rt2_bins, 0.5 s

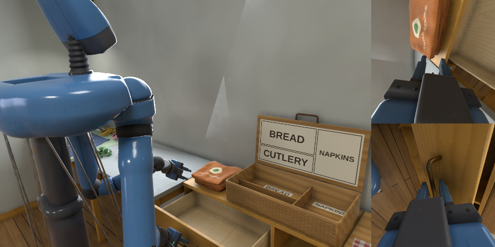R 298 -143 697, 71 0 -71, 71 1 71, 30. L 531 55 898, 82 -4 -57, -57 3 -82, 35. Base. Camera -348 -912 1547, 66 71 -27, 72 -69 -7

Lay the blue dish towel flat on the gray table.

0 113 128 142 128 128 128 174 128 128 128 128 128 128 161 128 128 128
